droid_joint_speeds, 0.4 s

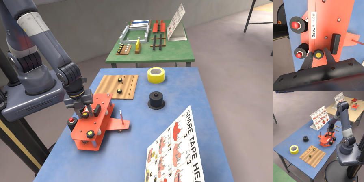R joints 67 37 111 0 32 -136, 198 -322 109, 0 0 -100, 94 -34 0, 39. Torso joints 576. Base. Camera 159 -918 625, 38 70 -61, 84 -53 -9

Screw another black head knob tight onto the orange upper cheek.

[0.00, 0.01, 0.00, 0.00, 0.00, -0.26, 1.00, 0.000, 0.000, 0.000, 0.000]
